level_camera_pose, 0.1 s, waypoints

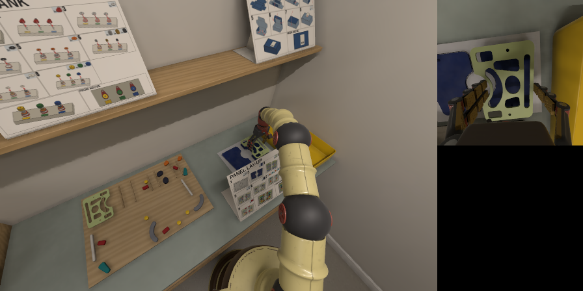R 268 850 702, 0 100 -1, 88 0 48, 107. Base. Camera 904, 0 77 64, 100 0 0
R567712426500600499588500548107 B500500500

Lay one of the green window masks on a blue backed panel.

R569714426499600500588501547096
